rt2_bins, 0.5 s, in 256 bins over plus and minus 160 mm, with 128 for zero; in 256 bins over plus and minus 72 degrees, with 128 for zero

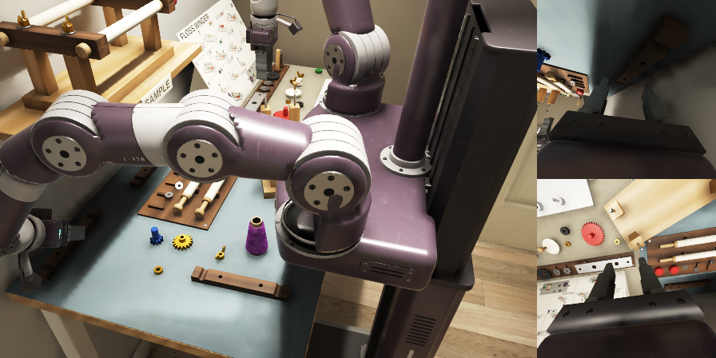R 313 -419 200, -1 0 -100, 0 100 0, 43. L 589 146 52, 14 -69 -71, 98 22 -3, 58. Base. Camera 24 639 700, 19 -76 -63, -97 -26 1

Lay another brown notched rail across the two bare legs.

0 128 128 128 128 128 128 140 130 128 127 129 128 128 97 128 128 128
